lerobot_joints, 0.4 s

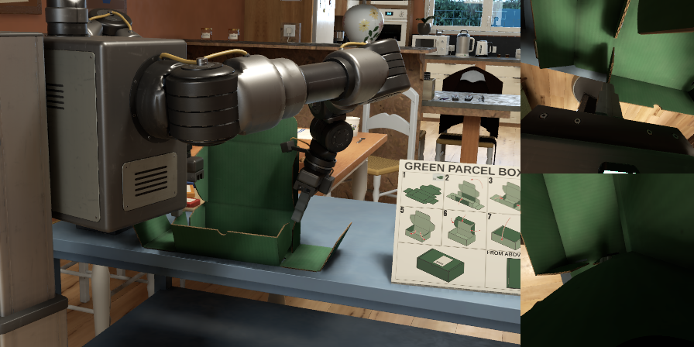R joints 97 18 -114 78 -55 24 -131, 589 -109 885, -8 32 -94, 96 27 1, 0. L joints 103 13 -112 119 -67 2 30, 419 101 897, 0 -1 -100, 27 -96 0, 0. Torso joints 710. Base. Camera -698 -875 1314, 81 55 -22, 56 -83 2
{"right_j1.pos": 96.8, "right_j2.pos": 18.4, "right_j3.pos": -113.9, "right_j4.pos": 77.8, "right_j5.pos": -54.8, "right_j6.pos": 23.8, "right_j7.pos": -131.2, "right_grip.pos": 0, "left_j1.pos": 103.3, "left_j2.pos": 13.3, "left_j3.pos": -112.0, "left_j4.pos": 119.4, "left_j5.pos": -67.0, "left_j6.pos": 2.5, "left_j7.pos": 29.7, "left_grip.pos": 0, "t1.pos": 709.7, "forward.pos": 0.0, "left.pos": 0.0, "turn_left.pos": 0.0}

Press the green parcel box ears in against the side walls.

{"right_j1.pos": 96.0, "right_j2.pos": 17.7, "right_j3.pos": -114.6, "right_j4.pos": 76.7, "right_j5.pos": -54.7, "right_j6.pos": 24.0, "right_j7.pos": -131.6, "right_grip.pos": 0, "left_j1.pos": 102.0, "left_j2.pos": 14.6, "left_j3.pos": -113.5, "left_j4.pos": 112.8, "left_j5.pos": -66.5, "left_j6.pos": 3.2, "left_j7.pos": 22.2, "left_grip.pos": 0, "t1.pos": 709.0, "forward.pos": 0.1, "left.pos": 0.0, "turn_left.pos": 0.0}
